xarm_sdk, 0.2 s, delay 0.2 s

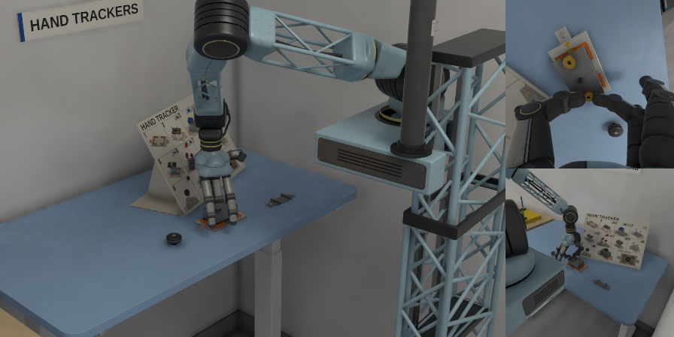R 551 184 907, -1 0 -100, -86 51 1, 10, tips 0 -19 159, 30 95 176, 0 14 161, -30 95 176. Base. Camera -759 1564 1791, 60 -71 -38, -77 -64 0
arm.set_servo_cartesian([550.7, 184.0, 906.7, 179.6, 0.0, -121.0])
arm.set_gripper_position(56)
arm.move_thumb(0.0, -19.3, 158.8)
arm.move_index(30.3, 94.9, 176.4)
arm.move_middle(0.0, 14.0, 161.1)
arm.move_ring(-30.3, 95.2, 175.9)
base.move(0.0, 0.0, 0.0)

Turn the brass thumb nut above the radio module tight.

arm.set_servo_cartesian([552.8, 183.4, 905.5, 179.7, -0.1, -121.0])
arm.set_gripper_position(65)
arm.move_thumb(0.0, -20.3, 158.8)
arm.move_index(30.3, 94.5, 176.6)
arm.move_middle(0.0, 14.9, 161.2)
arm.move_ring(-30.3, 94.8, 176.1)
